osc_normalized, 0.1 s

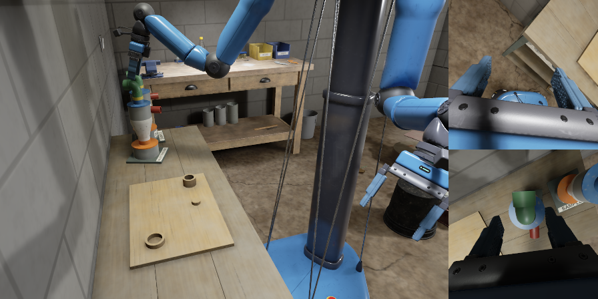R 356 -665 365, 23 -22 -95, -71 -71 0, 66. L 423 324 229, 52 -22 -83, -2 -97 25, 94. Base. Camera 980 416 615, -65 -62 -44, -68 73 -3

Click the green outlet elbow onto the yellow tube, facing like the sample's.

[-0.042, 0.068, 0.034, -0.054, -0.031, 0.000, -0.40, 0.000, 0.000, 0.000, 0.000, 0.000, 0.000, -1.00, 0.000, 0.000, 0.000]
